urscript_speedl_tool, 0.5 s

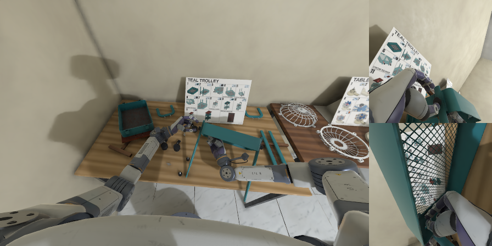R 133 536 399, -62 -48 62, 34 55 76, 0, tips 10 39 123, 19 52 126, 6 43 70, -10 39 62, -22 39 58. L 59 525 435, 96 -1 -27, -25 39 -89, 34, tips 15 -22 124, 23 -71 125, 6 -71 125, -10 -40 66, -21 -39 59. Base. Head 5 49. Camera 679, 0 76 65, 100 0 0

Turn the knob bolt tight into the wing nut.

speedl(in_tool([-0.004, 0.000, -0.001, 0.02, -0.03, -0.01]), a=5) # right
rq_move(233) # right
set_thumb([0.003, -0.002, 0.001]) # right
set_index([-0.002, 0.002, -0.002]) # right
set_middle([0.000, 0.000, 0.008]) # right
set_ring([0.000, 0.001, 0.005]) # right
set_little([0.000, 0.000, 0.000]) # right
speedl(in_tool([-0.007, 0.014, 0.001, -0.18, 0.07, -0.05]), a=5) # left
rq_move(165) # left
set_thumb([0.000, 0.000, 0.000]) # left
set_index([0.000, 0.000, 0.000]) # left
set_middle([0.000, 0.000, 0.000]) # left
set_ring([0.000, 0.000, 0.000]) # left
set_little([0.000, 0.000, 0.000]) # left
set_base([0.000, 0.000, 0.000])
set_head([0.00, 0.00])
